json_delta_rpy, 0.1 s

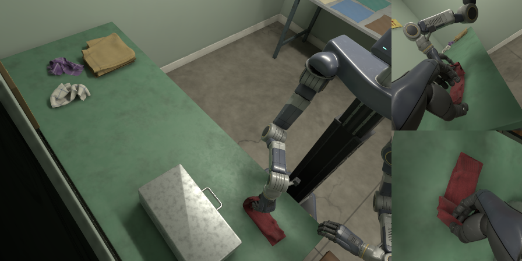R 450 15 883, -17 -56 -81, 23 78 -58, 3, tips 16 40 122, 21 59 125, 4 59 124, -12 55 122, -27 57 109. L 330 276 922, 9 -46 -88, -18 86 -47, 45, tips 15 -17 124, 21 -77 125, 4 -77 125, -13 -77 121, -28 -79 109. Base. Camera 1059 201 2041, -39 -45 -80, -83 55 10

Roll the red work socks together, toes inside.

{"right": {"position": {"x": 0.4, "y": 2.1, "z": -2.1}, "rotation": {"roll": -1.3, "pitch": 0.2, "yaw": 0.5}, "grip": 0.00}}
